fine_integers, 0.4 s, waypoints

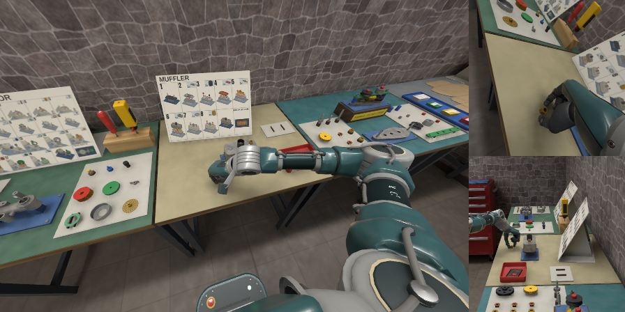R 453 -59 16, 0 1 -100, 75 66 1, 11, tips 15 29 124, 16 65 126, 7 43 74, -10 41 66, -21 40 59. Base. Head -16 49. Camera 128 -25 547, 63 -18 -75, -28 -96 0
45251,-5861,1640,-13011,-28547,-121,1087,1453,2859,12421,1552,6547,12586,652,4343,7429,-970,4056,6575,-2102,3954,5935,0,0,0,-2803,8486

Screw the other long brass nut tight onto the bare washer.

45244,-5861,1650,-12806,-28650,-124,181,1458,3472,12423,1551,5734,12547,648,4349,7446,-972,4056,6574,-2080,3956,5949,-10,9,-5,-2791,8480
